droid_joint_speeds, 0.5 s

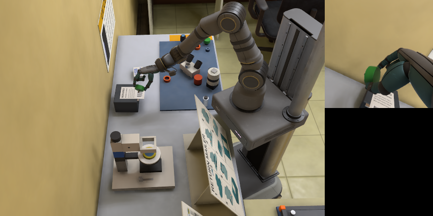R joints 48 20 -3 126 -61 -44 60, 452 -252 183, 54 19 -82, 78 -48 40, 21, tips 14 16 104, 13 61 105, 5 38 53. Torso joints 574. Base. Camera 792 702 1225, -27 -59 -76, -89 45 -3

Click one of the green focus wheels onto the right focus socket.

[-0.20, 0.22, 0.27, -0.11, 0.24, -0.26, 0.03, 0.92, 0.000, 0.000, 0.000, 0.000, 0.000, 0.000, 0.000, 0.000, 0.000, 0.000, 0.000, 0.000, 0.000]
